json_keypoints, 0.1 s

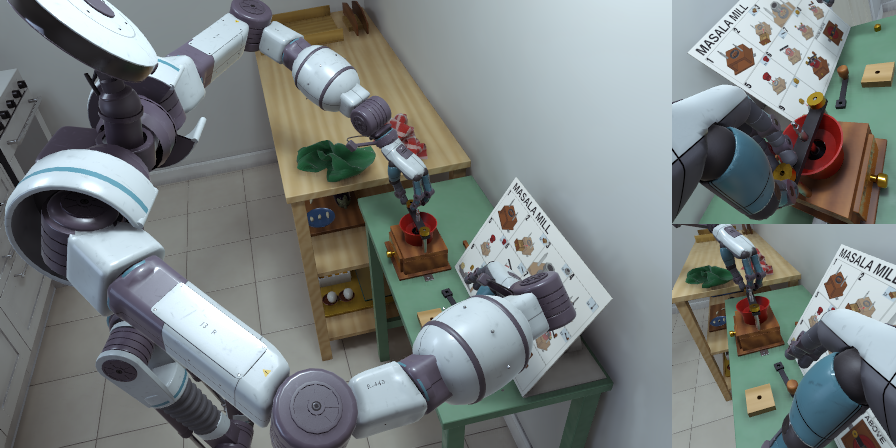R 676 -88 191, -54 19 -82, 34 94 0, 119, tips 21 -14 152, 30 130 154, 6 130 154. L 586 332 153, 2 -4 -100, -82 57 -4, 16, tips 21 -42 152, 34 -77 154, 9 -79 154. Base. Camera 516 -917 1111, -8 77 -63, 99 2 -11
{"right": {"points": [740.8, -110.9, 289.5, 652.7, -153.3, 191.2, 699.5, -22.4, 191.0], "thumb": [21.3, -13.7, 151.9], "index": [29.9, 129.7, 153.6], "middle": [5.8, 130.3, 154.5]}, "left": {"points": [583.5, 337.4, 272.4, 571.6, 342.7, 151.8, 601.0, 322.2, 153.3], "thumb": [20.9, -41.6, 152.4], "index": [33.8, -77.0, 154.2], "middle": [8.5, -78.8, 154.1]}, "base": [0.0, 0.0, 0.000]}

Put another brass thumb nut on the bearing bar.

{"right": {"points": [740.9, -110.6, 290.0, 652.7, -153.1, 191.7, 699.6, -22.2, 191.4], "thumb": [21.2, -13.5, 151.9], "index": [30.0, 129.5, 153.6], "middle": [5.7, 130.2, 154.5]}, "left": {"points": [583.9, 337.5, 270.4, 578.1, 339.0, 150.1, 594.4, 325.7, 151.0], "thumb": [22.9, -57.5, 146.9], "index": [31.8, -68.4, 151.1], "middle": [8.5, -68.3, 150.1]}, "base": [0.0, 0.1, 0.000]}
